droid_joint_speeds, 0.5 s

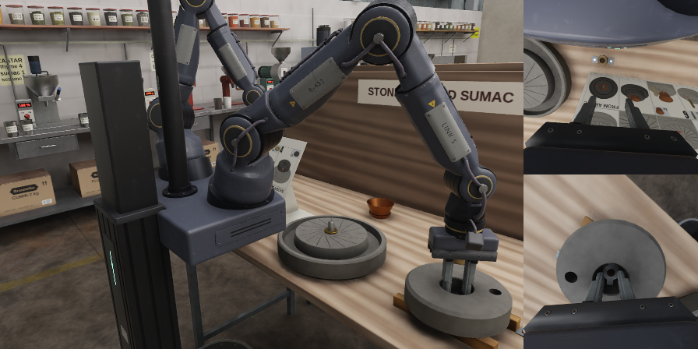R joints 67 37 8 96 -28 32 -79, 274 -576 69, 0 0 -100, -64 76 0, 25. L joints -55 31 -22 134 -11 29 44, 271 58 191, 0 0 -100, 0 100 0, 52. Torso joints 577. Base. Camera -425 -869 521, 58 76 -29, 79 -62 -4

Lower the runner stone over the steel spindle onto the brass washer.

[0.00, 0.02, 0.00, -0.01, 0.00, 0.00, 0.00, 0.59, 0.00, 0.00, 0.00, 0.00, 0.00, 0.00, 0.00, 0.53, 0.000, 0.000, 0.000, 0.000]
